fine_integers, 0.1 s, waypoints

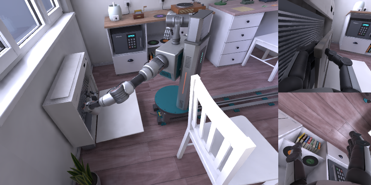R 404 -518 670, 0 0 -100, 0 100 0, 126, tips 0 -75 145, 23 74 147, 0 74 147, -23 74 147. L 544 627 519, 89 -46 1, -46 -89 3, 0, tips 0 8 143, 23 -8 146, 0 -5 146, -23 -6 146. Base. Camera -482 1072 1376, 51 -54 -67, -77 -63 -8
40370,-51802,67000,25,-31410,19,12610,0,-7531,14509,2303,7362,14674,0,7362,14674,-2303,7362,14674,54404,62692,51863,19418,-4501,19412,0,0,788,14345,2303,-834,14599,0,-547,14605,-2303,-624,14644,0,0,0

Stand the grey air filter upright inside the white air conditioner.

40338,-51795,67092,24,-31416,15,12610,0,-7528,14510,2303,7360,14675,0,7360,14675,-2303,7360,14675,57758,65032,51720,19847,-4544,19664,0,0,-1328,13137,2303,554,13975,0,935,13826,-2303,950,13862,6,6,-1
